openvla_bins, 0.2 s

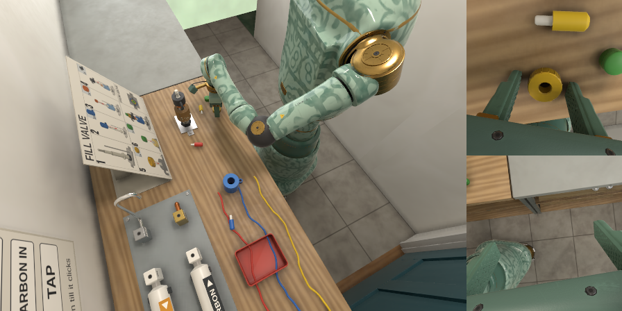R -31 -666 840, -40 59 70, -50 -78 37, 110. L -67 -197 911, -1 47 88, -3 -88 47, 53. Base. Camera 725, 1 -47 -88

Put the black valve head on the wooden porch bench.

128 128 128 128 128 128 255 127 122 115 128 128 128 122 128 128 128
